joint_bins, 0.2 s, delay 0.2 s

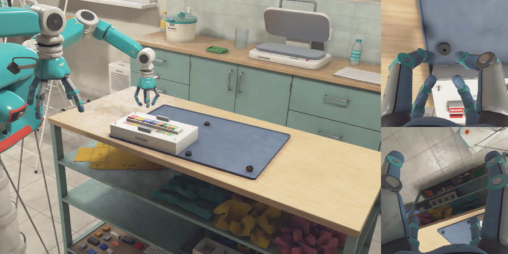R joints 129 58 -95 102 -51 87 155, 392 -150 367, 0 0 -100, 0 100 0, 126, tips 0 -73 123, 72 0 123, 0 72 123, -72 0 123. L joints 68 103 -94 90 -72 62 25, 349 626 90, 0 0 -100, 88 48 0, 40, tips 0 27 123, 26 0 123, 0 -27 123, -26 0 123. Torso joints 450. Base. Camera 969 -1023 756, -22 89 -40, 97 26 4

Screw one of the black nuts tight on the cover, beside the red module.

128 128 128 128 128 128 128 255 128 128 128 128 128 128 128 128 128 128 128 128 119 120 125 121 132 117 124 76 128 125 127 126 128 128 128 130 128 130 128 127 128 128 128 128
